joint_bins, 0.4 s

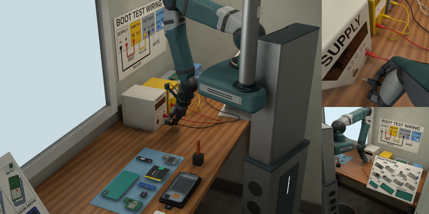R joints -8 67 130 -36 94, 408 84 852, 22 64 -74, 26 -77 -58, 1, tips 18 35 106, 19 55 108, 6 45 62. Torso joints 835. Base. Camera -763 1199 1755, 66 -61 -45, -69 -72 -4

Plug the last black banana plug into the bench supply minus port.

120 146 126 85 191 0 128 128 128 128 128 128 128 128 128 128 128 128 128
